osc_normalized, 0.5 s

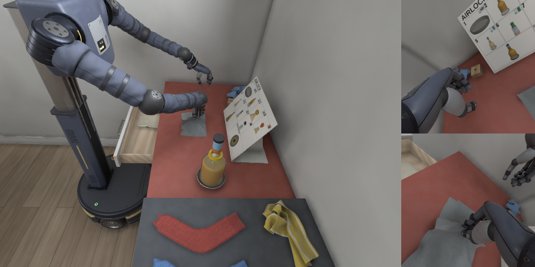R 516 95 812, 0 0 -100, -3 100 0, 0, tips 15 37 125, 21 51 126, 4 53 126, -13 47 122, -28 49 109. L 567 298 913, 14 2 -99, -98 -13 -14, 27, tips 15 -26 124, 21 -68 126, 4 -68 125, -12 -68 122, -27 -70 109. Base. Camera 492 -847 1572, 5 73 -69, 100 1 8

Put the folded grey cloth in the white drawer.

[-0.012, -0.006, 0.209, 0.000, 0.000, 0.000, 1.00, 0.000, 0.000, 0.000, 0.000, 0.000, 0.000, 0.000, 0.000, 0.000, 0.000, 0.000, 0.000, 0.000, 0.000, 0.000, 0.000, 0.000, 0.000, 0.000, 0.000, 0.000, 0.44, 0.000, 0.000, 0.000, 0.000, 0.000, 0.000, 0.000, 0.000, 0.000, 0.000, 0.000, 0.000, 0.000, 0.000, 0.000, 0.000, 0.000, 0.000]
